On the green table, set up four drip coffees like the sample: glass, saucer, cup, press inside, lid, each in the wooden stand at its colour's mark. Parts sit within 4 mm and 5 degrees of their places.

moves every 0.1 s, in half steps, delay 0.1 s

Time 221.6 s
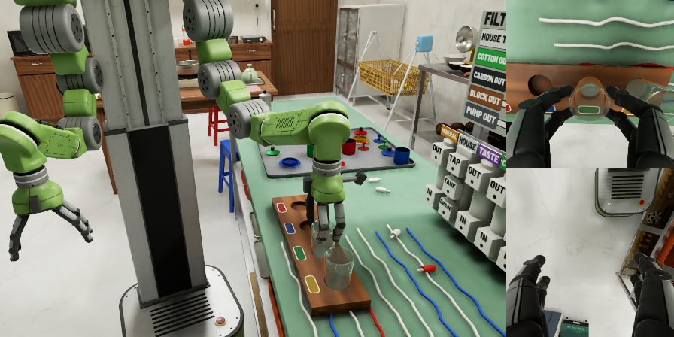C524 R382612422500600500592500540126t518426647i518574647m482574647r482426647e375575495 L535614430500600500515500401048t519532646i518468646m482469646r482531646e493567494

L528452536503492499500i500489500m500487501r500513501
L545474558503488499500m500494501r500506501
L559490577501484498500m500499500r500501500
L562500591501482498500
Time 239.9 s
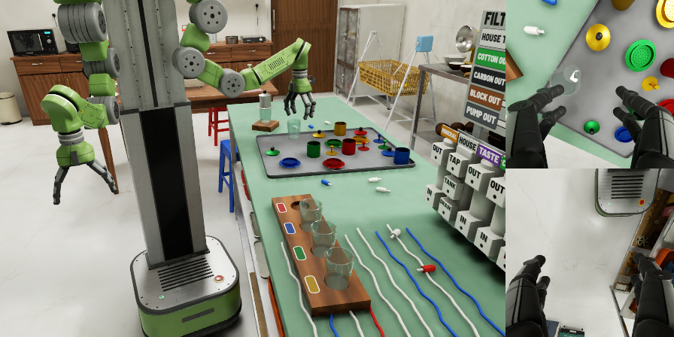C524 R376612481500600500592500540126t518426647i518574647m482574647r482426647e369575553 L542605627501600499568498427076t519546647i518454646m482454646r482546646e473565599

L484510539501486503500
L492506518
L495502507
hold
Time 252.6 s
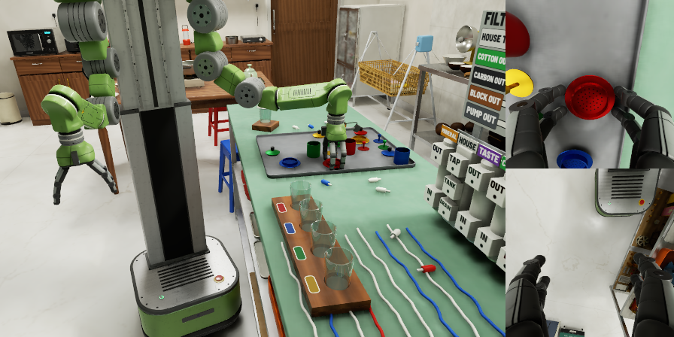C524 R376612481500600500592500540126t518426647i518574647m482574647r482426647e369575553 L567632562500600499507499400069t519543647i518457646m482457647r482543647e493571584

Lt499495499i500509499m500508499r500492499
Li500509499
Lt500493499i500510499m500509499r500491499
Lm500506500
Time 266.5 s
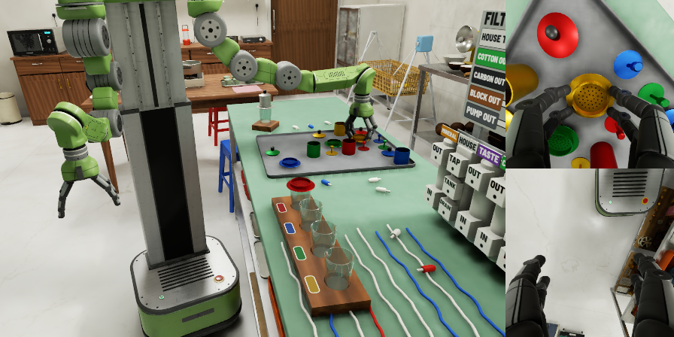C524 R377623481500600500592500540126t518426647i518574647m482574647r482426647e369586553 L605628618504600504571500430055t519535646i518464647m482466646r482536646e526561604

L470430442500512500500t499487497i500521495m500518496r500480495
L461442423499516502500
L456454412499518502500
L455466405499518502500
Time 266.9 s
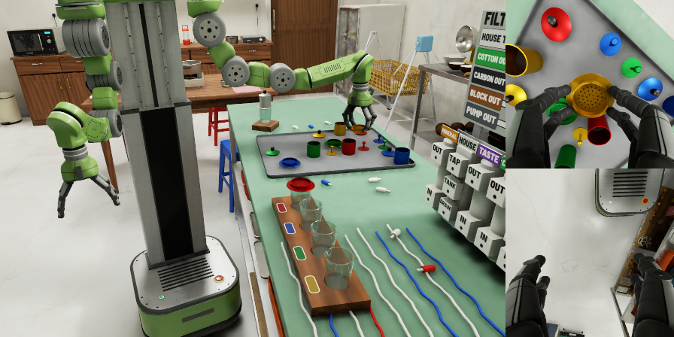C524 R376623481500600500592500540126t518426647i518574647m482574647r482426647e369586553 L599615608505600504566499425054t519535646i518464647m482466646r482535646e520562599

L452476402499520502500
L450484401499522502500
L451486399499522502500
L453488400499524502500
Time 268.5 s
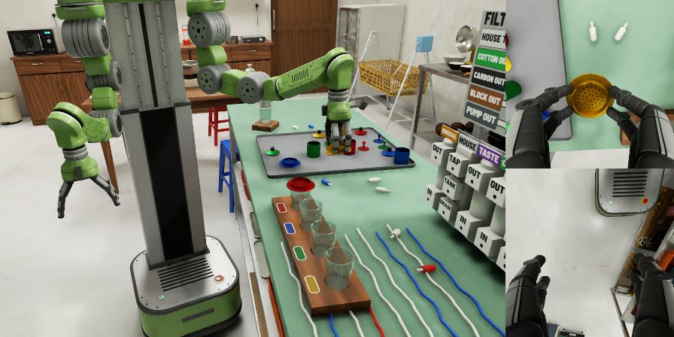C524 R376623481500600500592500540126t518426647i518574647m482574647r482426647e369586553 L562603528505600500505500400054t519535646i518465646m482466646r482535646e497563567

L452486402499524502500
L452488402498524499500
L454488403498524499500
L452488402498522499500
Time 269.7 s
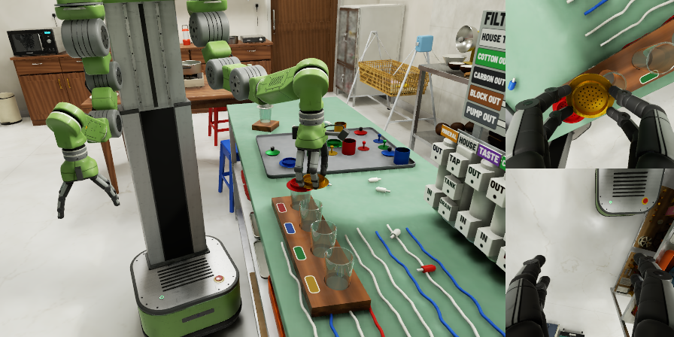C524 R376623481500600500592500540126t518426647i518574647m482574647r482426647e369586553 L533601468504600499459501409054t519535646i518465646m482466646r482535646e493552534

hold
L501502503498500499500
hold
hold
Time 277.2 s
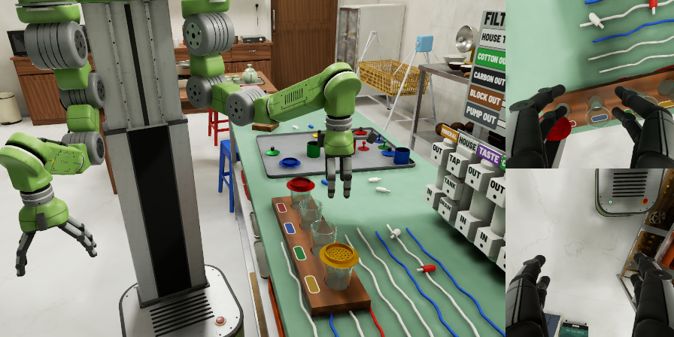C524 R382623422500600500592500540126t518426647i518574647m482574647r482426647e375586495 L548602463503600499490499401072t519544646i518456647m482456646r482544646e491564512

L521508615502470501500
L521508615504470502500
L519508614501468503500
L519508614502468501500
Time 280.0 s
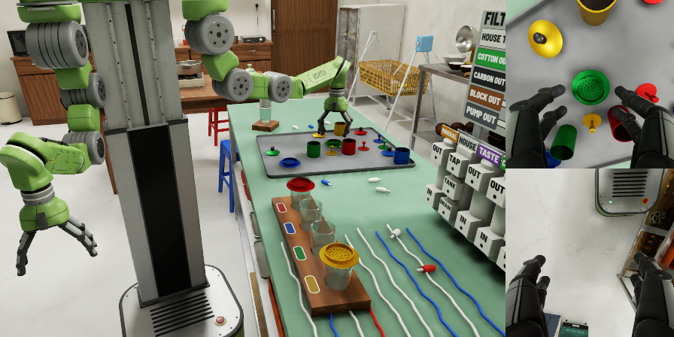C524 R382623423500600500592500540126t518426647i518574647m482574647r482426647e375586495 L577622612499600499594501465072t519544646i518456647m482456646r482544646e514564568

hold
hold
hold
hold
hold
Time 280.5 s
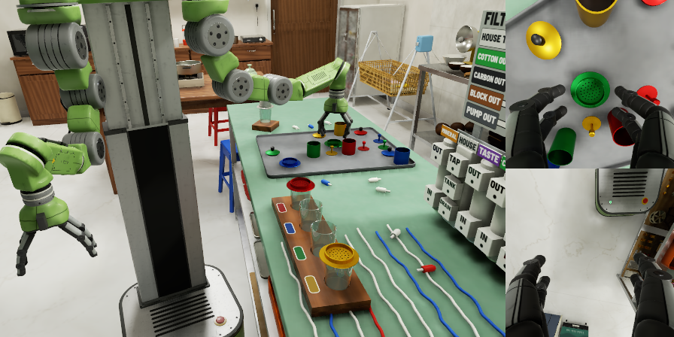C524 R382623423500600500592500540126t518426647i518574647m482574647r482426647e375586495 L577623612500600500594500465072t519544646i518456647m482456646r482544646e514566568

hold
hold
L497498497
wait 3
L499508497
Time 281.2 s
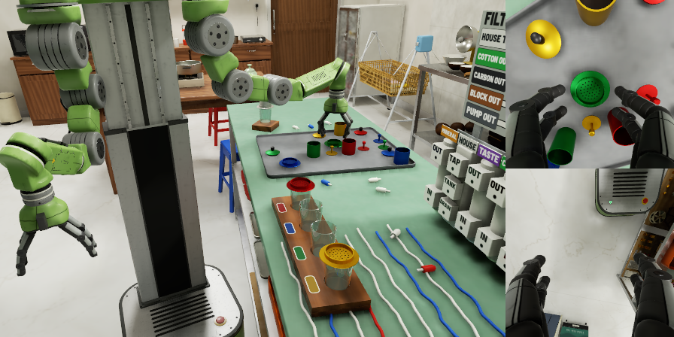C524 R382623423500600500592500540126t518426647i518574647m482574647r482426647e375586495 L577623612500600500594500465072t519544646i518456647m482456646r482544646e513566568

L497518497
L497528497
L496534498
L498532499
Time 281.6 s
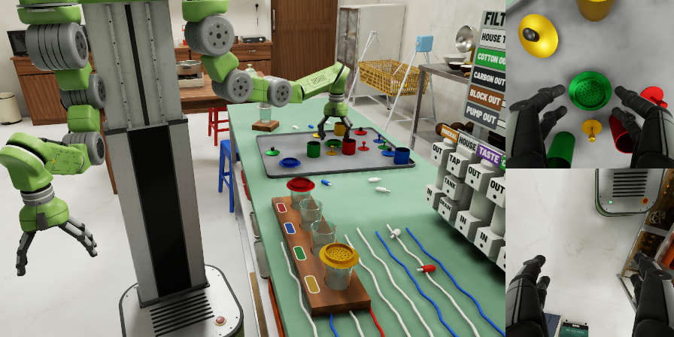C524 R382623423500600500592500540126t518426647i518574647m482574647r482426647e375586495 L577628611500600500594500465072t519544646i518456647m482456646r482544646e513567567

L498524499
L498510499
L498502499
hold
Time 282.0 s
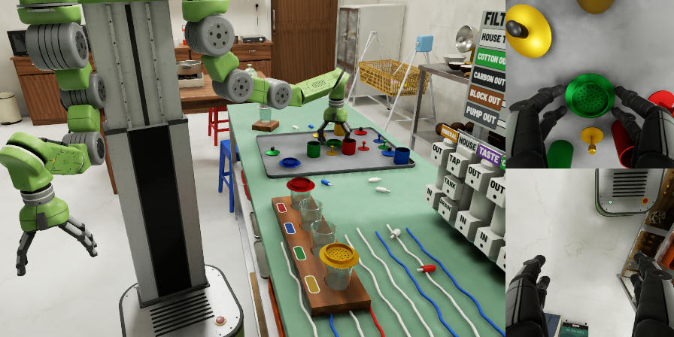C524 R382623423500600500592500540126t518426647i518574647m482574647r482426647e375586495 L577632611500600500594500465072t519544646i518456647m482456646r482544646e513569567

hold
Lt500494500i500506500m500506500r500494500
Lt500489500i500511500m500511500r500489500
Lt500497500i500505500m500505500r500495500
Lt500496499i500508499m500507499r500493499
Lt500493499i500511499m500510499r500491499
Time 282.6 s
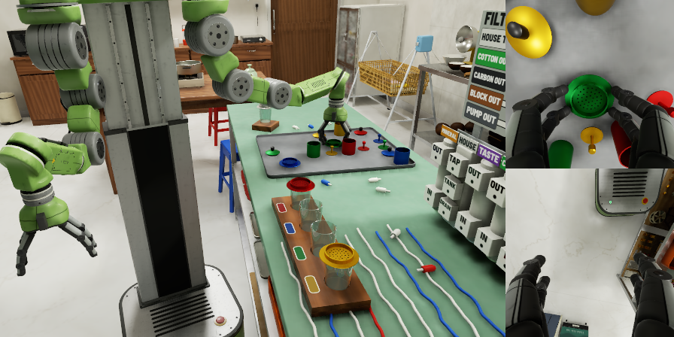C524 R382623423500600500592500540126t518426647i518574647m482574647r482426647e375586495 L577632611500600500594500465061t519538646i518461647m482462647r482538646e513569567

Lt500492500i500511499m500511499r500489499
Lt500492500i500512499m500511499r500488499
Lt500492499i500513498m500512498r500487498
Lt500491498i500514497m500514497r500486497
L498496499i500516497m500515497r500484497
L498482499t500490498i500517497m500517497r500483497
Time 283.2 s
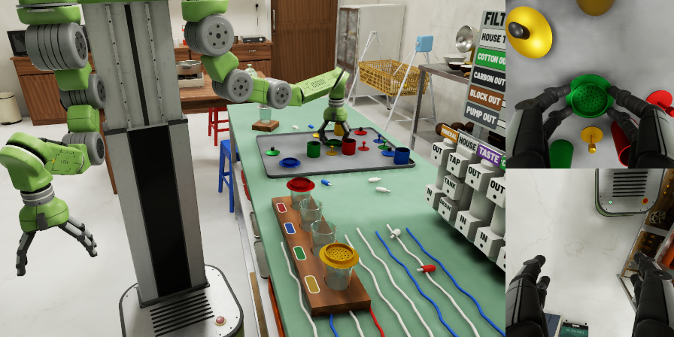C524 R382623423500600500592500540126t518426647i518574647m482574647r482426647e375586495 L577631611500600500594500465054t519535646i518464647m482465646r482536646e513569567

L498454495t500489498i500518496m500518496r500482496
L497424486500502500500t500488498i500520496m500519496r500480496
L499412467500508500500
L499418441500514500500
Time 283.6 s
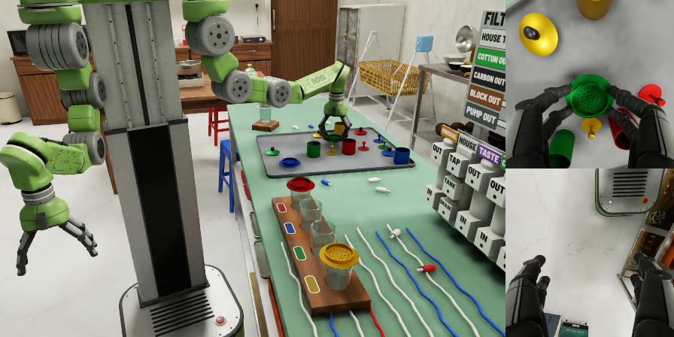C524 R382623423500600500592500540126t518426647i518574647m482574647r482426647e375586495 L577623610500600500593500464054t519535646i518464647m482465646r482536646e513567566

L498440417499518502500
L499466398499524502500
L498482386497528501500
L495490383497530501500
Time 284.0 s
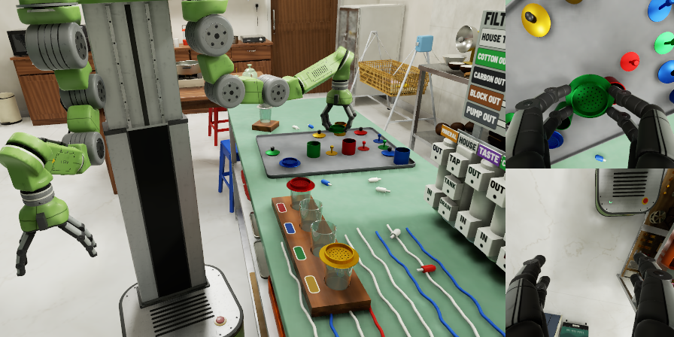C524 R382623423500600500592500540126t518426647i518574647m482574647r482426647e375586495 L576611594501600501588500453054t519535646i518465647m482466646r482536646e510565558

L492490384499530502500
L490492383499530502500
L488490382497532501500
L486492384497532501500
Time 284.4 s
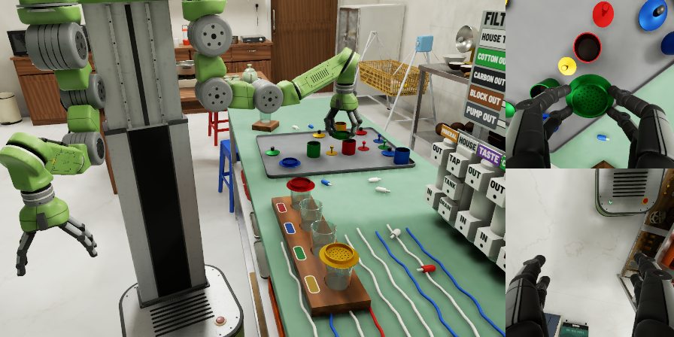C524 R382623423500600500592500540126t518426647i518574647m482574647r482426647e375586495 L576609573501600501578500437054t519535646i518465647m482466646r482536646e504566547

L483492385499534502500
L481492384499534502500
L481490384497536501500
L479490385497536501500
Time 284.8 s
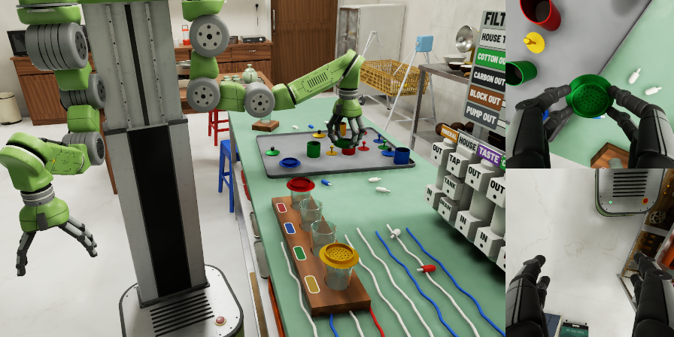C524 R382623423500600500592500540126t518426647i518574647m482574647r482426647e375586495 L572607546500600501559501419054t519535646i518465647m482466646r482536646e499567538

L476492386497536501500
L475492388497536501500
L473492389497536501500
L471492388500538500500
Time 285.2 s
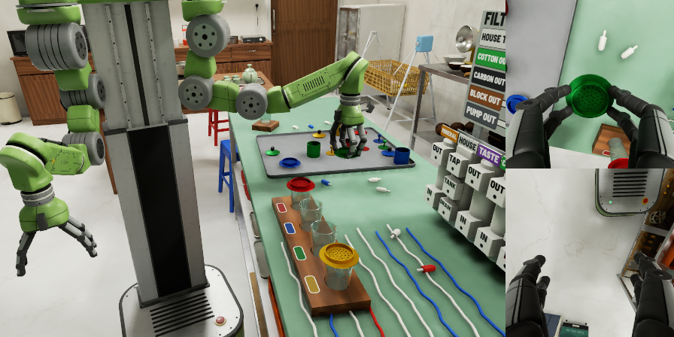C524 R382623423500600500592500540126t518426647i518574647m482574647r482426647e375586495 L568606522500600500536500407054t519535646i518465647m482466646r482536646e495566531

L470492390500538500500
L468490389497536501500
L467488391497536501500
L465490392497536501500
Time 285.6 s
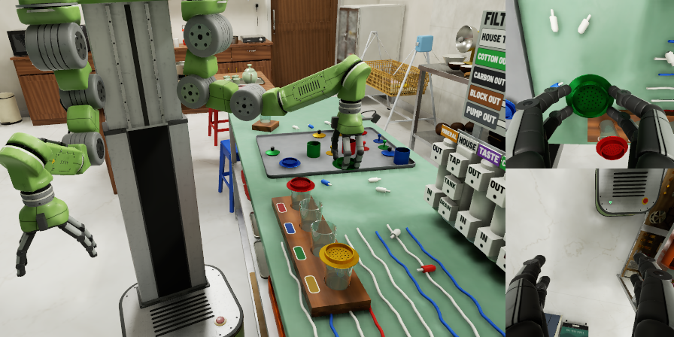C524 R382623422500600500592500540126t518426647i518574647m482574647r482426647e375586495 L562604499500600501510501400054t519535646i518465647m482466646r482536646e493564524

L462492393498536499500
L462492393498536499500
L460490394498534499500
L458490393497534501500
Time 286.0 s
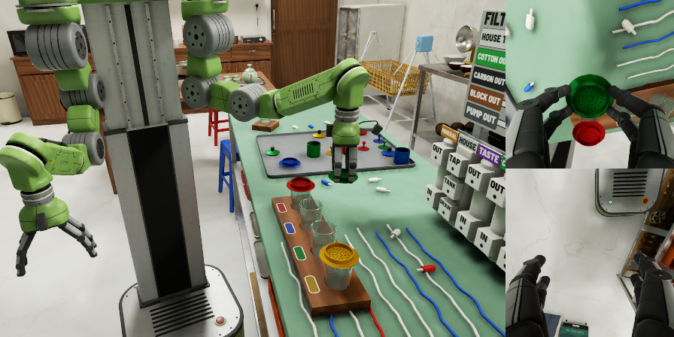C524 R382623422500600500592500540126t518426647i518574647m482574647r482426647e375586495 L555603479500600501487501401054t519535646i518465647m482466646r482536646e493562516

L455494395497532501500
L455494395497532501500
L454496396498532499500
L454498398498530499500
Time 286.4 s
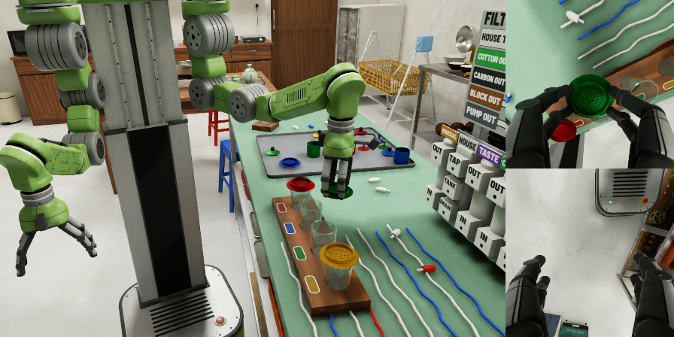C524 R382623422500600500592500540126t518426647i518574647m482574647r482426647e375586495 L545602453500600501460501408054t519535646i518465647m482466646r482536646e494560506

L454504407497526501500
L462514426497522501500
L473524450498516499500
L487528475
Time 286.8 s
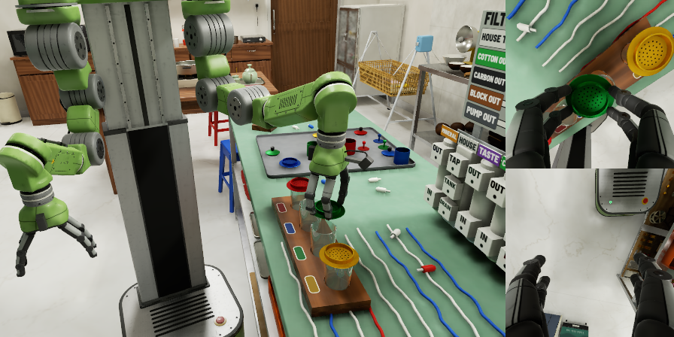C524 R382623422500600500592500540126t518426647i518574647m482574647r482426647e375586495 L536603434499600501443501418054t519535646i518465647m482466646r482536646e494559495

L495520491
L500510500
L499502502
L499498502498502499500
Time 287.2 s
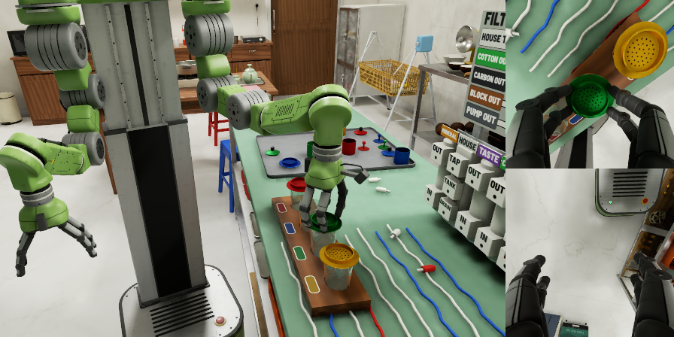C524 R382623422500600500592500540126t518426647i518574647m482574647r482426647e375586495 L534607430500600501440501420054t519535646i518465647m482466646r482536646e493561493

hold
hold
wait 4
L500500504
hold
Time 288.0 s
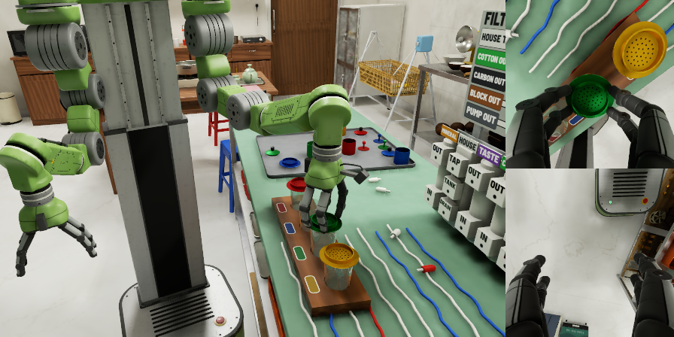C524 R382623422500600500592500540126t518426647i518574647m482574647r482426647e375586495 L535607430500600500440500420054t519535646i518465647m482466646r482536646e493561493

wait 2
L498500504
L498502506
L498504506
L498508504
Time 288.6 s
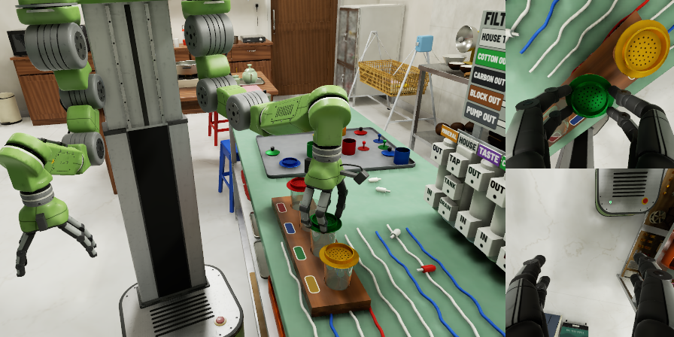C524 R382623422500600500592500540126t518426647i518574647m482574647r482426647e375586495 L535608431500600500440500420054t519535646i518465647m482466646r482536646e493562494

L499510502
L497510501
L497508501
hold
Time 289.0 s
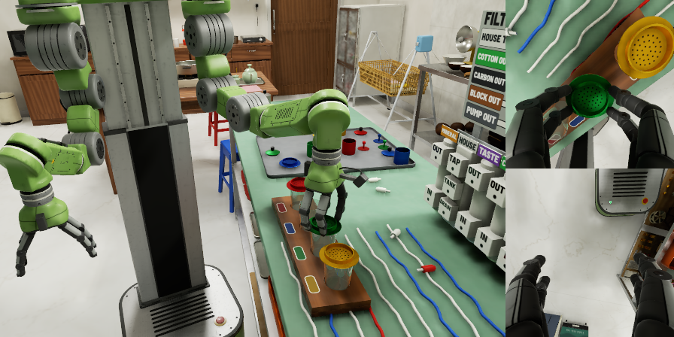C524 R382623422500600500592500540126t518426647i518574647m482574647r482426647e375586495 L534610431500600500440500420054t519535646i518465647m482466646r482536646e493563494

hold
Lt499487497i500520495m500520495
L499498502t499491498i500515497m500515497r500484497
L499496502t499500499i500503499m500503499r500496499
L499494502t500508500i500493500m500493500r500506500
L499484502t500509500i500491500m500490500r500509500
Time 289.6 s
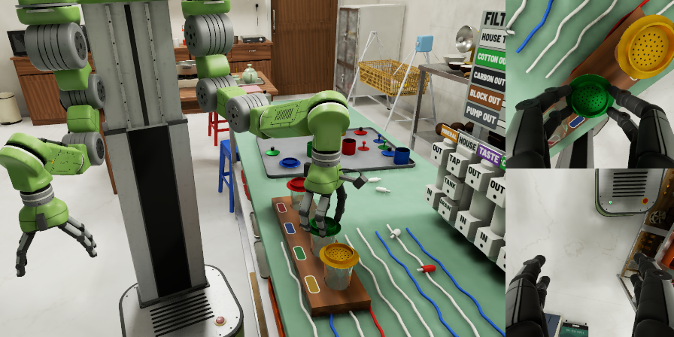C524 R382623422500600500592500540126t518426647i518574647m482574647r482426647e375586495 L534611431500600500440500420054t519535646i518465647m482466646r482536646e492563494

L500474504500498500500t500509500i500490500m500489500r500510500
L506458511500496500500t500504500i500495500m500494500r500505500
L516450524500494500500t500501500m500498500
L532458548500488500500
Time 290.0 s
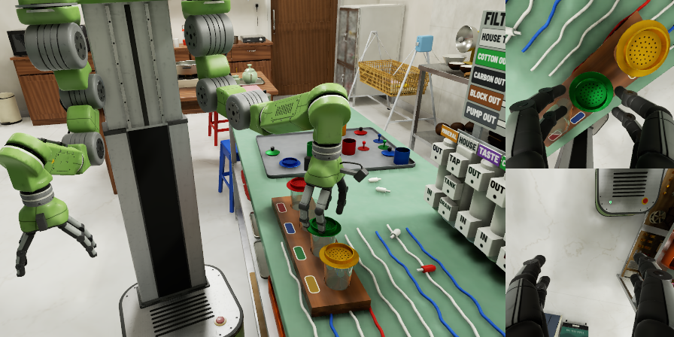C524 R382623422500600500592500540126t518426647i518574647m482574647r482426647e375586495 L535606432500600500441500419072t519544646i518456646m482456646r482545646e493561494

L546478571499482502500r500499500
L555494586500476500500m500501500
L556502595502474501500
L552510600502474501500
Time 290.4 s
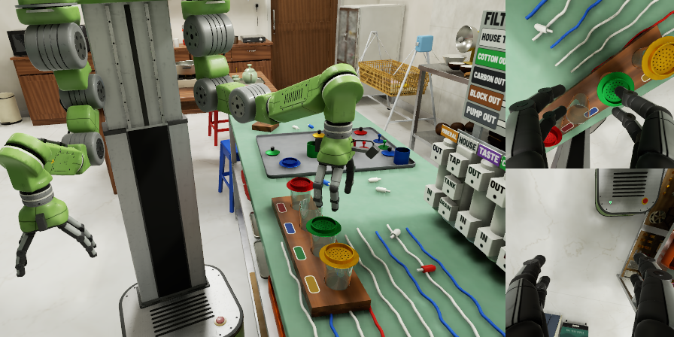C524 R382623422500600500592500540126t518426647i518574647m482574647r482426647e375586495 L544600445500600499451499413072t519544646i518456647m482455646r482544646e495559501

L546512602502474501500
L539514605503474499500
L533516607503472499500
L529516607500472500500
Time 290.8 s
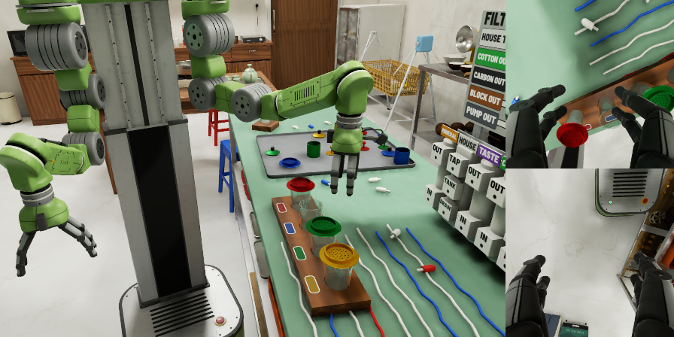C524 R382623422500600500592500540126t518426647i518574647m482574647r482426647e375586495 L554603466500600500468499405072t519544646i518456647m482456646r482544646e496561511

L524514610500472500500
L517516611502472501500
L510516610503472499500
L501516611503470499500
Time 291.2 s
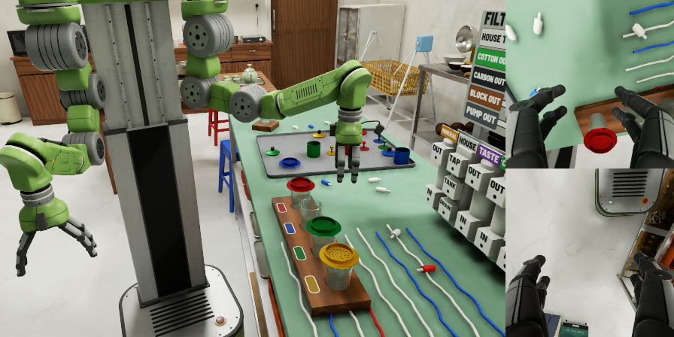C524 R382623423500600500592500540126t518426647i518574647m482574647r482426647e375586495 L559606488500600499488499401072t519544646i518456647m482456646r482544646e493565521

L495516611502470501500
L489516610502470501500
L484518610502470501500
L476518609502468501500
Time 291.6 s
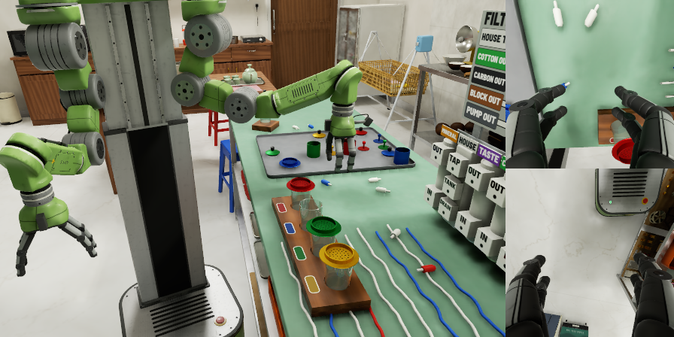C524 R382623423500600500592500540126t518426647i518574647m482574647r482426647e375586495 L559609511500600499510499401072t519544646i518456647m482456646r482544646e487568529

L468518608502466501500
L461518605502466501500
L455520603502468501500
L447520597502466501500
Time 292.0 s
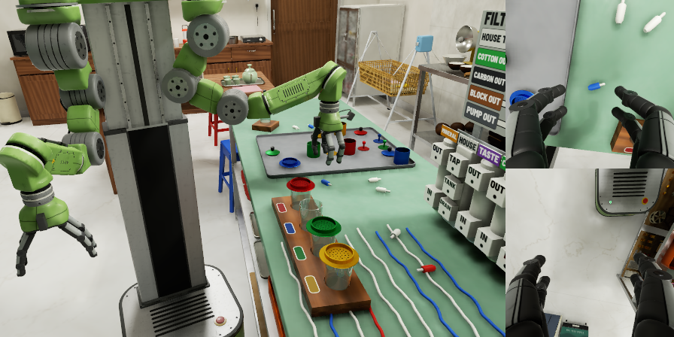C524 R382623423500600500592500540126t518426647i518574647m482574647r482426647e375586495 L553613534500600499533499406072t519544646i518456647m482456646r482544646e479570534

L440520592502464501500
L434520590504464502500
L430522584504464502500
L429524570502466501500
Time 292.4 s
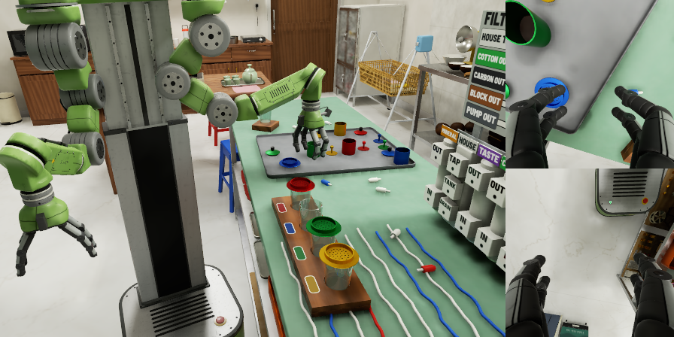C524 R382623423500600500592500540126t518426647i518574647m482574647r482426647e375586495 L543617551500600499553499415072t519544646i518456647m482456646r482544646e469573535

L435524557502470501500
L451520540501478503500
L471514523501486503500
L487508510
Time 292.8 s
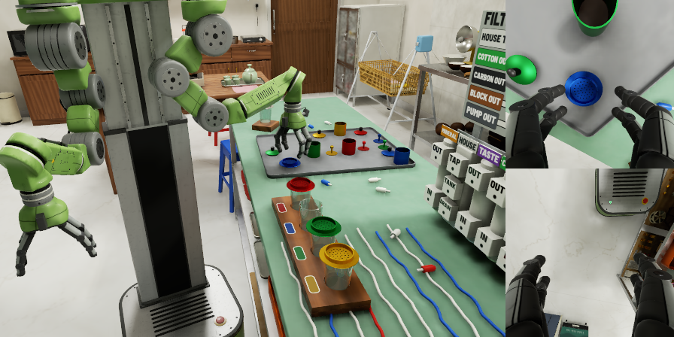C524 R382623423500600500592500540126t518426647i518574647m482574647r482426647e375586495 L529622565501600499572499431072t519544646i518456647m482456646r482544646e461575532

hold
L499500502
hold
hold
hold
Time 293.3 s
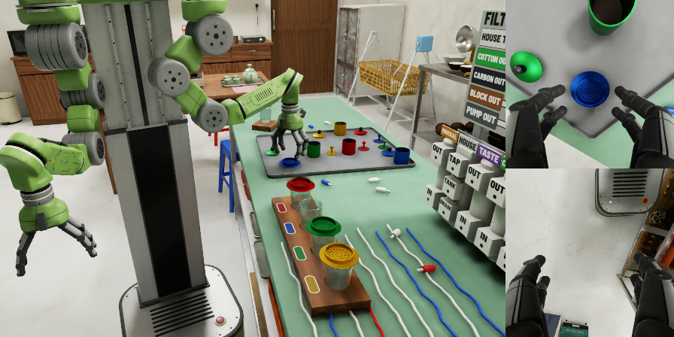C524 R382623423500600500592500540126t518426647i518574647m482574647r482426647e375586495 L527623567500600500574500433072t519544646i518456647m482456646r482544646e461575532

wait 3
L500500500
hold
hold
L498510499
L498520499
L498530499
L498536499
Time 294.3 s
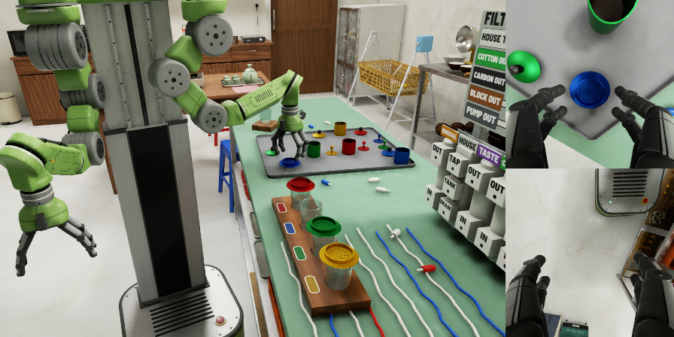C524 R382623423500600500592500540126t518426647i518574647m482574647r482426647e375586495 L527624567500600500574500433072t519544646i518456647m482456646r482544646e460576532

L498534499
L500526500
L499512502
hold
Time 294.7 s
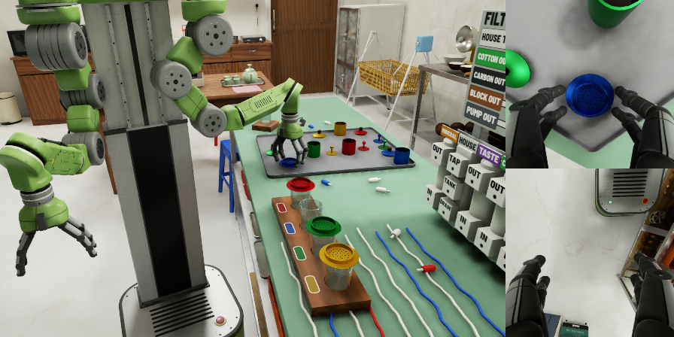C524 R382623423500600500592500540126t518426647i518574647m482574647r482426647e375586495 L527632566499600500574500433072t519544646i518456647m482456646r482544646e460579531

hold
L500500500
Lt500497500i500503500m500503500r500497500
Lt500491500i500509500m500509500r500492500
Lt500498500i500502500m500502500r500498500
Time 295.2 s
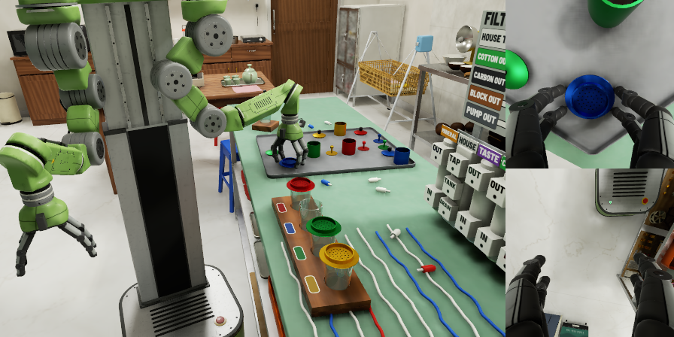C524 R382623423500600500592500540126t518426647i518574647m482574647r482426647e375586495 L527632566500600500574500433071t519544646i518456647m482457646r482543646e460579531

Lt500494499i500509499m500509499r500491499
hold
Lt500493500i500510499m500509499r500491499
Lt500493500i500510499m500509499r500491499
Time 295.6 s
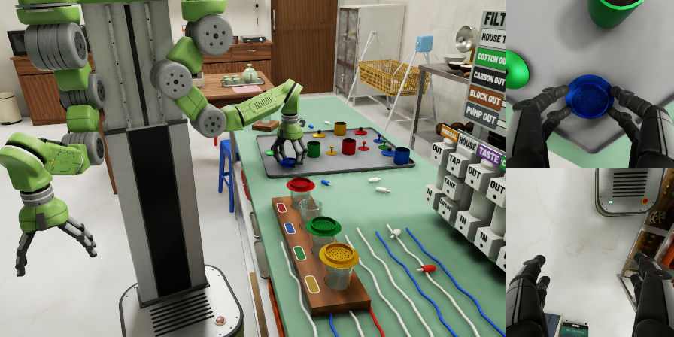C524 R382623423500600500592500540126t518426647i518574647m482574647r482426647e375586495 L527632566500600500574500433058t519537646i518463646m482464646r482536646e460579531

Lt500494500i500510499m500510499r500490499
Lt500494500i500511499m500511499r500488499
L500502500t500493499i500513498m500513498r500487498
L500490500t500492499i500514498m500514498r500485498
L503474499t500491498i500516497m500516497r500484497
L511452494500504500500t500490498i500517497m500517497r500483497
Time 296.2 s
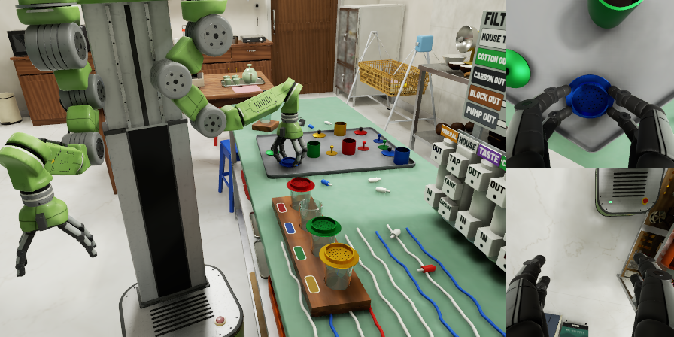C524 R382623423500600500592500540126t518426647i518574647m482574647r482426647e375586495 L527631566500600500574500433054t519534646i518464646m482465646r482536646e460579531

L521442485500510500500t500489497i500518496m500518496r500481496
L542448466500520500500t500488497i500519496m500519496r500480496
L564462446500530500500
L575474429500534500500
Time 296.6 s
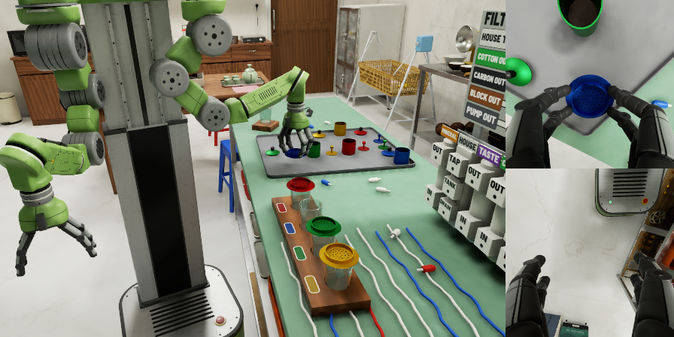C524 R382623423500600500592500540126t518426647i518574647m482574647r482426647e375586495 L532621563500600500569500427054t519534646i518465646m482465646r482536646e463575533

L575478419498536499500
L567478411498538499500
L559478405498538499500
L549478399498536499500
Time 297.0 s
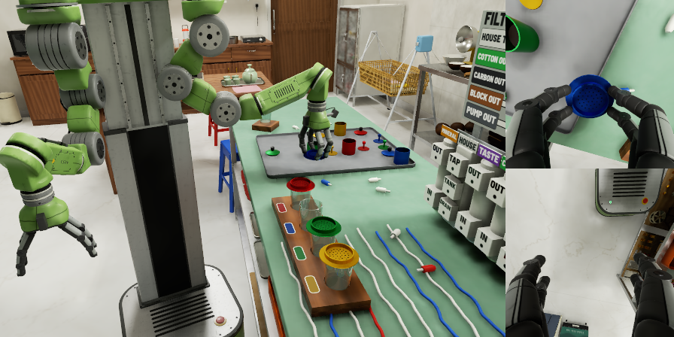C524 R382623423500600500592500540126t518426647i518574647m482574647r482426647e375586495 L548615544499600501544501410053t519534646i518465646m482465646r482536646e473572535

L538478394498534499500
L528480392498534499500
L519480391498534499500
L508480388496534498500
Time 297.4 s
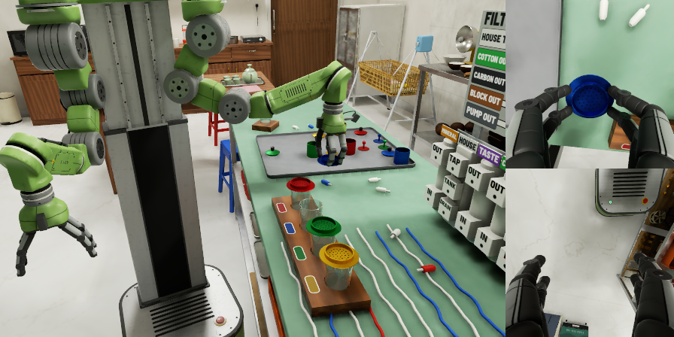C524 R382623423500600500592500540126t518426647i518574647m482574647r482426647e375586495 L556611522499600501521501402053t519534646i518465646m482465646r482536646e482569533

L498478386496534498500
L488480389498534499500
L478480391498534499500
L469478394498534499500
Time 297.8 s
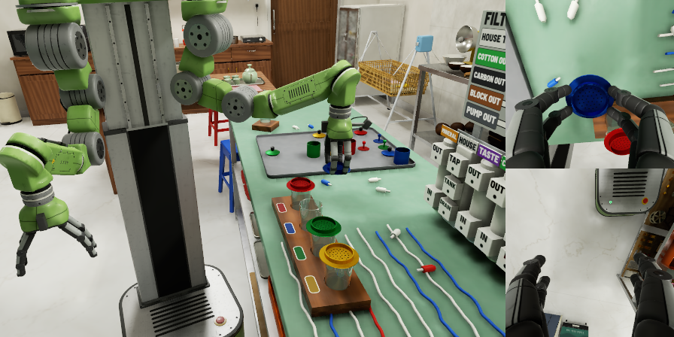C524 R382623422500600500592500540126t518426647i518574647m482574647r482426647e375586495 L555607498499600501496501400053t519534646i518465646m482465646r482536646e487566526

L461474395498534499500
L451474399498532499500e500494468
L445476403497532501500e496498468
L437488407497532501500
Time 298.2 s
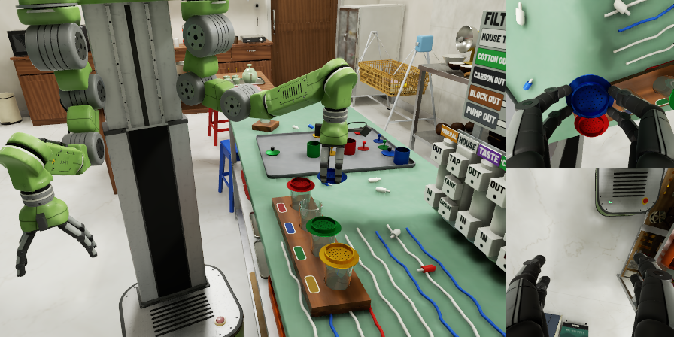C524 R382623422500600500592500540126t518426647i518574647m482574647r482426647e375586495 L546602476500600501473501404053t519534646i518465646m482465646r482536646e487563520

L435498412497532501500
L441514430497526501500
L453522448497520501500
L469528470497512501500
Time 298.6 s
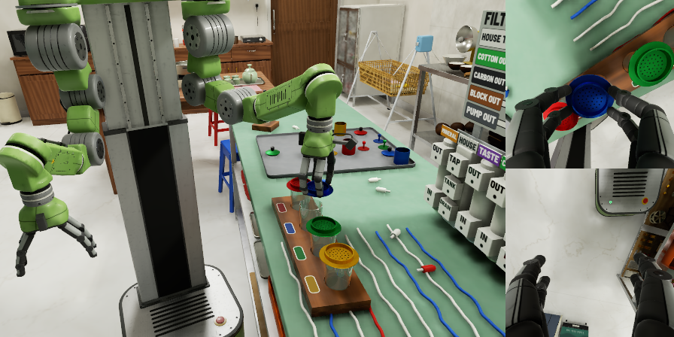C524 R382623422500600500592500540126t518426647i518574647m482574647r482426647e375586495 L535602461500600501455501411053t519534646i518465646m482465646r482536646e485564514

L486524488498506499500
L494516498
hold
hold
